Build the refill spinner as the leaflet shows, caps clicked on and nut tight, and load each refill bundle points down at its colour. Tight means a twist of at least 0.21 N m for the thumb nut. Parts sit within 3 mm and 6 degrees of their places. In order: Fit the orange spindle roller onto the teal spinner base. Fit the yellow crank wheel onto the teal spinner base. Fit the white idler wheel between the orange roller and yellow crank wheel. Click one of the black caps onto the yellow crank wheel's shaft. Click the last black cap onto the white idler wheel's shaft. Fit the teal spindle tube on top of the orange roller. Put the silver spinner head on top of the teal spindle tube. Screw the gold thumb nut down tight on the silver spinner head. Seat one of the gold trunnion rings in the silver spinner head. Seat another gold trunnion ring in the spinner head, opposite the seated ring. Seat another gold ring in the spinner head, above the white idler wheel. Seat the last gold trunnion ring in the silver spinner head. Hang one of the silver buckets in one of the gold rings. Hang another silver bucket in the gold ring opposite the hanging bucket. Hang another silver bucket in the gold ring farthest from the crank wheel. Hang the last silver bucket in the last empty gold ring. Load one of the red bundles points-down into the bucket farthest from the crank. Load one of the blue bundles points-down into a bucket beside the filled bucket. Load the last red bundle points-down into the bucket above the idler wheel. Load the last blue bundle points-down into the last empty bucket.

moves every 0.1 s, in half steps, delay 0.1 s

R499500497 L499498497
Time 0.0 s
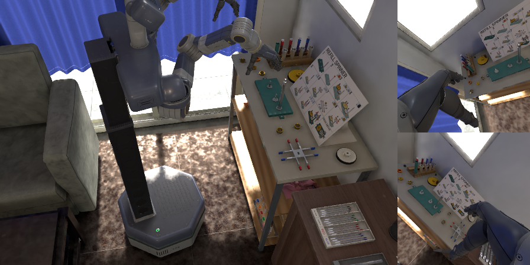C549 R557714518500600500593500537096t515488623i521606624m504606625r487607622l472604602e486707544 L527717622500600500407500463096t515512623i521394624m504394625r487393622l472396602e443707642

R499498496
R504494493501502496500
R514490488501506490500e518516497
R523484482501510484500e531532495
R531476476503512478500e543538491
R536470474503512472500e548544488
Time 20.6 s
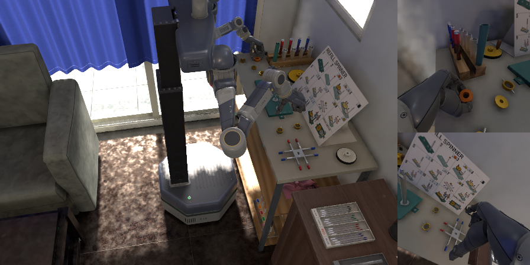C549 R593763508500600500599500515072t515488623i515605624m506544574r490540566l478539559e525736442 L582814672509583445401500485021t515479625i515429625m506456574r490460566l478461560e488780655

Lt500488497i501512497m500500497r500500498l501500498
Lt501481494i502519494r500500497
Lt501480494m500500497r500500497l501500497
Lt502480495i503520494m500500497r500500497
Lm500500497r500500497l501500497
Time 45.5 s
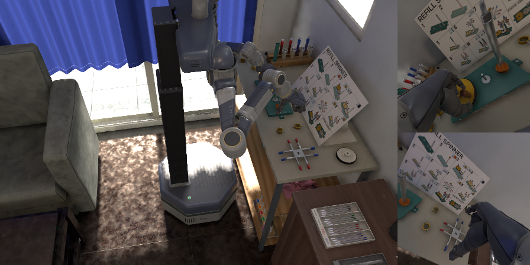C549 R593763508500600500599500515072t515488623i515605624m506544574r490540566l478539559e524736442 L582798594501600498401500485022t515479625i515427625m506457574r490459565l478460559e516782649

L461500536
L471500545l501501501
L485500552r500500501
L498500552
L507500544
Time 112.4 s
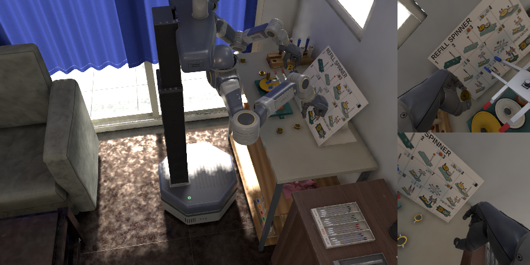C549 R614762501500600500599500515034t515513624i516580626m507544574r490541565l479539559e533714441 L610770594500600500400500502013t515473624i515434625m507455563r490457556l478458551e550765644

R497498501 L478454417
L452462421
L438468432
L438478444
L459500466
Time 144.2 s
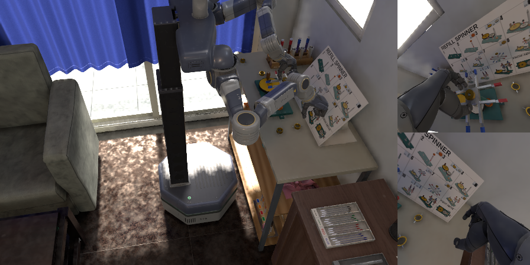C549 R614762501500600500599500515034t515513624i516580626m507544574r490541565l479539559e533714441 L596761564499600500413499450042t515482624i524425625m506424625r490459566l479461560e572697628

L501520496t500496500
Lt500496500i500505500m500505500
Lt500497500i500505500m500505500
Lt500497500i500505500m500505500
Lt500497500i500505500m500505500
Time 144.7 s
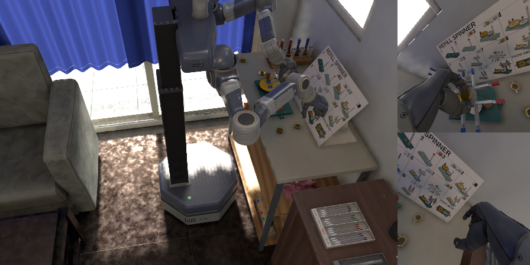C549 R615762501500600500599500515034t515513624i516580626m507544574r490541565l479539559e533714441 L597765563500600500413500450029t515476624i524432626m506432625r490459566l479461560e573699626

Lt500497500i499500500m500502500
L497500501t500497501i500499500m500499500
Lt501500500i500503499m500501499
Lt501486496i499511497m500509497r500500499l500500499
Lt503471489i497518494m499517493r500500497l501500497
Lt504462483i497522492m499521491
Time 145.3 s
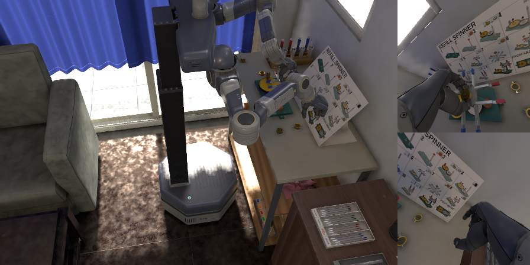C549 R614762501500600500599500515034t515513624i516580626m507544574r490541565l479539559e533714441 L597765563500600500413500450023t515473624i524435625m506435625r490459565l479461559e573699627

Li497521492m499519491r500500497
Lt505462482i497522492m500519491r500500497l500500497
hold
Lr500500497
Lt504462482r500500497l500499498
hold
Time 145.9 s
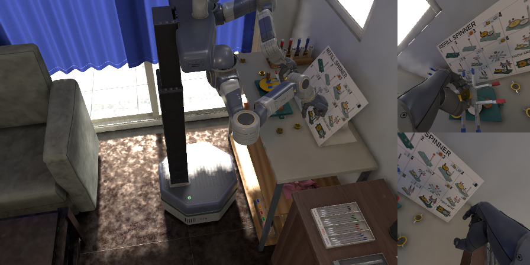C549 R614762501500600500599500515034t515513624i516580626m507544574r490541565l479539559e533714441 L597765563500600500413500450021t516472624i526436625m506436625r490460560l479461554e573699627

hold
Lr499499498l500499498
hold
L497498501501506498500
L497498501501514498500r500498499l500499499e497492510
L497498501500518500500
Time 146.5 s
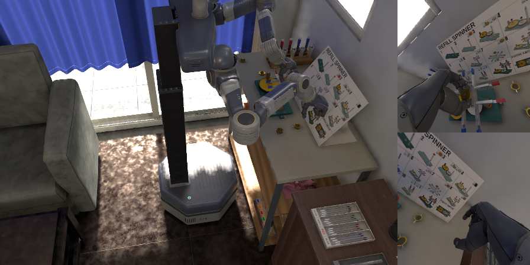C549 R615762501500600500599500515034t515513624i516580626m507544574r490541565l479539559e533714441 L597765563501600501412501453021t516472624i526436625m506436625r490459556l478459551e573699627

L498498499500518500500
L498498499498518499500
L498498499498518499500
L498498499500518500500
L498498499500518500500
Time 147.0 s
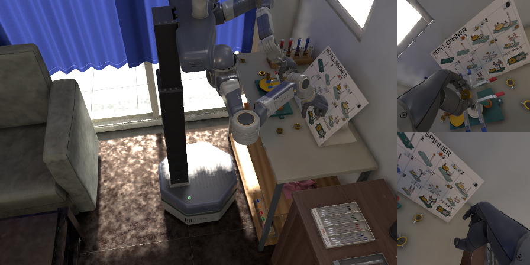C549 R614762501500600500599500515034t515513624i516580626m507544574r490541565l479539559e533714441 L597765564500600500405500468020t519471624i526436625m505437625r490457556l478458551e572698631

L498498499500518500500t499462482i494522491m500517492
L498498499500518500500e495494515
L498498499498518499500t497462482
L496498499498516499500
L496498499500510500500
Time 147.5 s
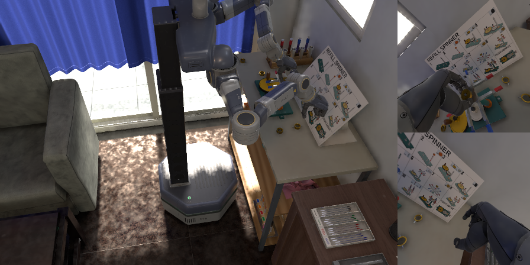C549 R615762501500600500599500515034t515513624i516580626m507544574r490541565l479539559e533714441 L597765564500600500401500483020t521472624i524435626m505438624r490457556l478458551e571697636

Lt495462482m500516493
hold
hold
L496488499t496480493i498512496m500508496
L496476499t501500500i500501500m500500499
L498464499t500502500i500499500m500499500
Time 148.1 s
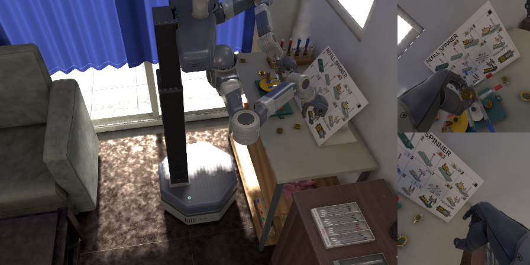C549 R615762501500600500599500515034t515513624i516580626m507544574r490541565l479539559e533714441 L597765564500600500401500485021t521471624i524435626m505437625r490457556l478458551e571697637

L496456499t500503500i500498500m500498500e492476506
L495470503t499507500i500493500m500493500r500501502l500501501
L499480504t497513500i500486499m501485500r500502504l500502504
L501490504t496511500r500501503l501503504
Li499493500r500501506l501501505
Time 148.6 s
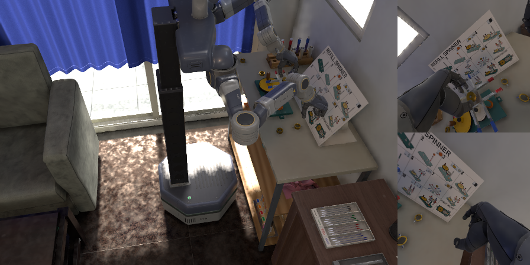C549 R614762501500600500599500515034t515513624i516580626m507544574r490541565l479539559e533714441 L597757563500600500401500486035t520479624i524428625m505430625r490458558l478459552e569693637

Lt497503500m501497500
Lr500501505l500500503
Lr500500501
Lt499503501i499496501m500504499
Lt500510501i497487501m499517489
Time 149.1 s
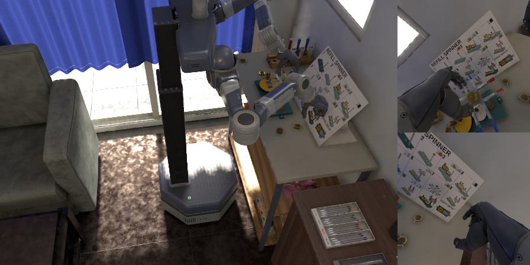C549 R614762501500600500599500515034t515513624i516580626m507544574r490541565l479539559e533714441 L597756563500600500401500486051t515486624i523421625m506421625r490460564l478461558e569693638

Lt500519501i495479500m499530471r500500501
L497498501t500521498i494479497m500529458r500500502l501500501
Lt500515498i495488497m501515465
Lt500507498m501505480l501500501
Lm500501492l500500501
